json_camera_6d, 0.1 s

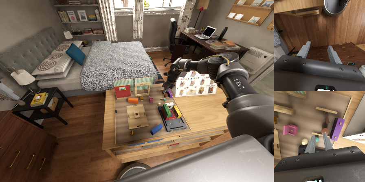R 258 0 848, -8 61 79, 82 -41 41, 26. L -445 45 312, 0 69 73, -18 71 -68, 59. Base. Head -15 47. Camera 720, 0 -69 -73
{"right": {"position": [0.258, 0.000, 0.848], "rotation": [-0.571, -0.677, 0.464, 0.816, -0.411, 0.405], "gripper": 0.026}, "left": {"position": [-0.445, 0.045, 0.312], "rotation": [0.983, 0.132, -0.128, -0.184, 0.714, -0.675], "gripper": 0.059}, "base": [0.000, 0.000, 0.000], "head": [-0.266, 0.812]}

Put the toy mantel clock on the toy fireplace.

{"right": {"position": [0.265, -0.018, 0.894], "rotation": [-0.647, -0.653, 0.393, 0.754, -0.476, 0.452], "gripper": 0.026}, "left": {"position": [-0.446, 0.045, 0.313], "rotation": [0.983, 0.131, -0.128, -0.184, 0.713, -0.676], "gripper": 0.059}, "base": [0.000, 0.000, 0.000], "head": [-0.266, 0.812]}
